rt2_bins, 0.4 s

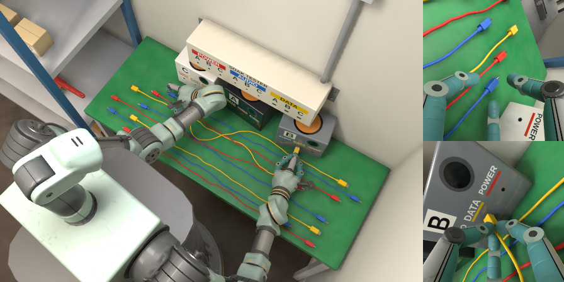R 580 -204 45, 92 26 -28, -27 -7 -96, 5, tips 0 -7 145, 9 7 147, -11 8 147. L 502 276 47, -8 74 -66, -7 66 75, 44, tips 0 30 147, 26 -15 147, -26 -15 147. Base. Camera 60 -323 1372, 27 26 -93, 63 -77 -3

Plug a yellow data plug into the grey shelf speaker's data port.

0 131 129 130 128 128 128 255 128 128 128 128 128 128 128 128 128 128 128 128 128 128 128 176 128 128 128 128 128 128 128 128 128 128 128 128
